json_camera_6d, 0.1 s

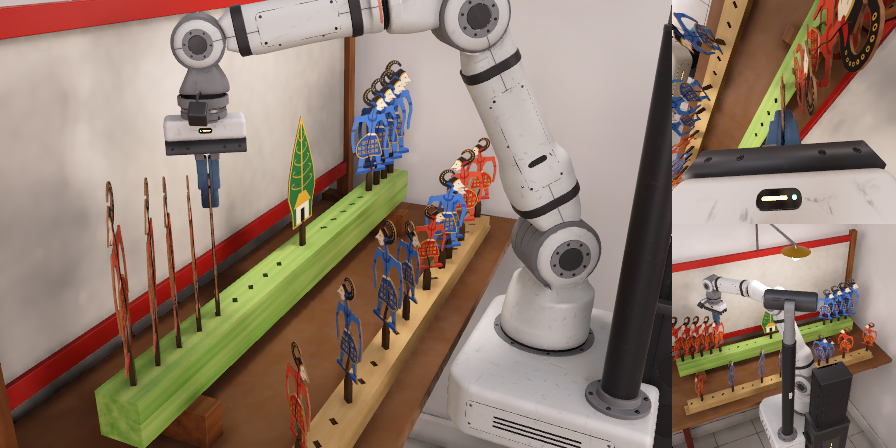R -184 -37 1007, 0 93 37, -98 7 -18, 2. Base. Camera 1468, 0 -93 -38
{"arm": {"position": [-0.184, -0.037, 1.007], "rotation": [0.191, 0.363, -0.912, -0.981, 0.069, -0.178], "gripper": 0.002}, "base": [0.000, 0.000, 0.000]}

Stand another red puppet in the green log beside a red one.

{"arm": {"position": [-0.184, -0.037, 1.007], "rotation": [0.192, 0.363, -0.912, -0.981, 0.069, -0.179], "gripper": 0.022}, "base": [0.000, 0.000, 0.000]}
